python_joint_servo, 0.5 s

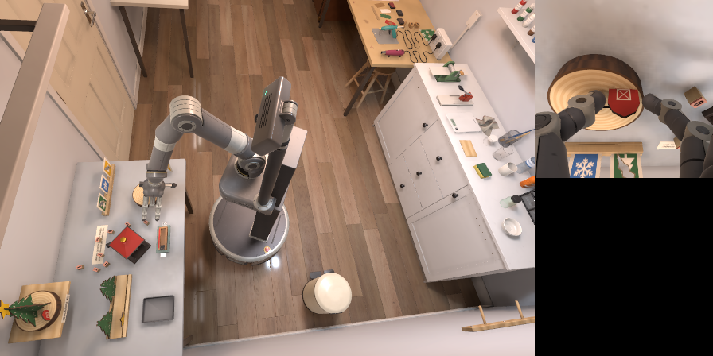R joints -26 33 3 127 -4 4 -84, 494 247 61, 24 16 -96, -42 91 5, 44, tips 0 -35 176, 30 122 160, 0 33 178, -30 122 160. Torso joints 792. Base. Camera -83 646 1477, 3 -45 -89, -95 -30 12
arm.servo_j([-0.457, 0.578, 0.052, 2.208, -0.065, 0.070, -1.472])
arm.gripper.move(0.044)
arm.move_thumb(0.000, -0.035, 0.176)
arm.move_index(0.030, 0.122, 0.160)
arm.move_middle(0.000, 0.033, 0.178)
arm.move_ring(-0.030, 0.122, 0.160)
torso.move(0.792)
base.move(0.000, 0.000, 0.000)

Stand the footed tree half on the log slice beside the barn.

arm.servo_j([-0.470, 0.465, 0.042, 2.215, -0.022, 0.198, -1.564])
arm.move_thumb(0.000, -0.034, 0.176)
arm.move_index(0.030, 0.125, 0.156)
arm.move_ring(-0.030, 0.125, 0.156)
